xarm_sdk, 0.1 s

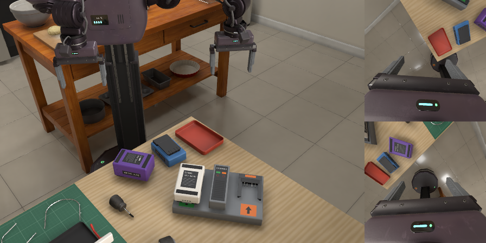R 509 -52 1150, 0 0 -100, 0 -100 0, 110. L 461 406 1139, 0 0 -100, 0 -100 0, 110. Camera 1417 168 1679, -79 6 -61, 9 100 -1
right.set_servo_cartesian([509.2, -51.6, 1149.9, -180.0, 0.0, 0.0])
right.set_gripper_position(850)
left.set_servo_cartesian([461.3, 406.2, 1138.7, 180.0, 0.0, 0.0])
left.set_gripper_position(850)

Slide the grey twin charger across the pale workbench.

right.set_servo_cartesian([508.9, -51.9, 1150.3, -180.0, 0.0, 0.0])
left.set_servo_cartesian([461.1, 405.8, 1138.7, 180.0, 0.0, 0.0])
